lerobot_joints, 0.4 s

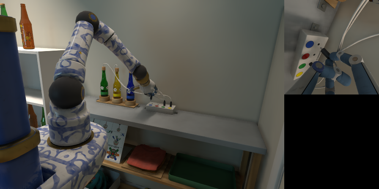R joints -25 40 -49 118 125 37 -114, 640 -101 100, 75 -1 -66, 66 -7 75, 14, tips 0 28 102, 8 -1 142, -9 -1 141. Torso joints 464. Base. Camera -408 -462 424, 89 36 -28, 38 -92 2
{"j1.pos": -25.1, "j2.pos": 40.3, "j3.pos": -48.8, "j4.pos": 117.8, "j5.pos": 125.4, "j6.pos": 37.1, "j7.pos": -113.6, "grip.pos": 10, "thumb_x.pos": 0.0, "thumb_y.pos": 28.4, "thumb_z.pos": 102.2, "index_x.pos": 7.8, "index_y.pos": -1.0, "index_z.pos": 141.9, "middle_x.pos": -8.7, "middle_y.pos": -1.4, "middle_z.pos": 141.3, "t1.pos": 463.9, "forward.pos": 0.0, "left.pos": 0.0, "turn_left.pos": 0.0}

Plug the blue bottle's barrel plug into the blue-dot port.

{"j1.pos": -26.5, "j2.pos": 42.7, "j3.pos": -49.7, "j4.pos": 117.4, "j5.pos": 129.6, "j6.pos": 37.3, "j7.pos": -117.0, "grip.pos": 8, "thumb_x.pos": 0.0, "thumb_y.pos": 28.2, "thumb_z.pos": 101.5, "index_x.pos": -5.8, "index_y.pos": -2.9, "index_z.pos": 133.9, "middle_x.pos": 4.9, "middle_y.pos": -2.2, "middle_z.pos": 133.6, "t1.pos": 463.9, "forward.pos": 0.0, "left.pos": 0.0, "turn_left.pos": 0.0}
